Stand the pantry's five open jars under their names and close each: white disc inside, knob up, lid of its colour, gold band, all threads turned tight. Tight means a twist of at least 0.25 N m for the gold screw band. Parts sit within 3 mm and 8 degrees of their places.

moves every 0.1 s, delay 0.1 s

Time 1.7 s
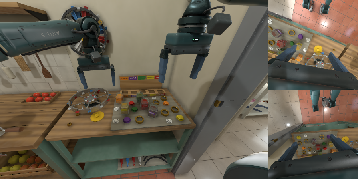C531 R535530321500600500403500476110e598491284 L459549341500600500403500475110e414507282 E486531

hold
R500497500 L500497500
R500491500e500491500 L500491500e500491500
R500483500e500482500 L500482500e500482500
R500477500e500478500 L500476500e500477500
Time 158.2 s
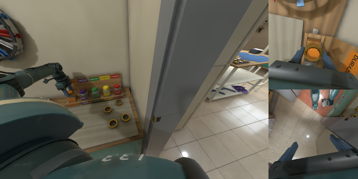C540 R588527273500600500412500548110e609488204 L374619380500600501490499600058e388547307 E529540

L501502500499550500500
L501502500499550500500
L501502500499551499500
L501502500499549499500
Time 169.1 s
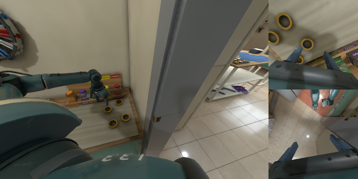C540 R588527273500600500412500548110e609488203 L444622358499600500408499539073e390548309 E529540

L506522498500486499500
L502512499500493500500
hold
hold
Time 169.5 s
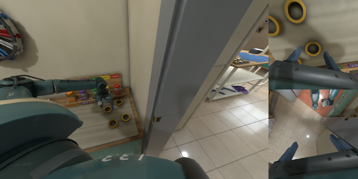C540 R588527273500600500412500548110e609488203 L449632356500600499401500513073e393553312 E529540

L499500500
hold
hold
hold
L500508500
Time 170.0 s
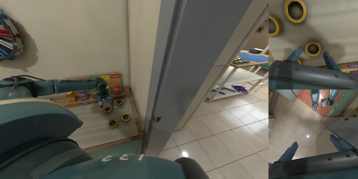C540 R588527273500600500412500548110e609488203 L449632356500600499401500513073e393553312 E529540

L500516500
L500517500
L500513500
L500507500
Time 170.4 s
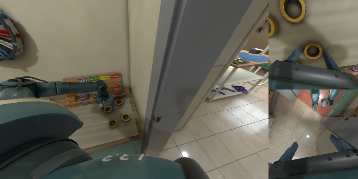C540 R588527273500600500412500548110e609488203 L449638356500600499401500513073e394555313 E529540

hold
hold
L500500500500500500460
L500500500500500500460
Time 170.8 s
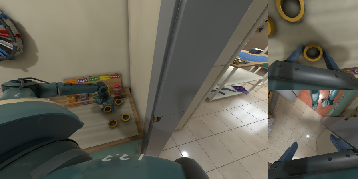C540 R588527273500600500412500548110e609488203 L449639356500600499401500513073e394555313 E529540

L500500500500500500460
L500500500500500500460
L500498500500499500490
L500484500500493500490
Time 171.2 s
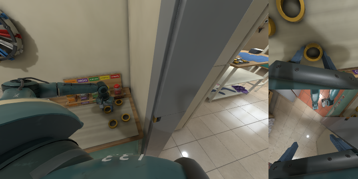C540 R588527273500600500412500548110e609488203 L449639356500600499401500513058e394555313 E529540

L499468501500485500490
L493460504501475500500
L484460508501467500500
L473466515500462500500
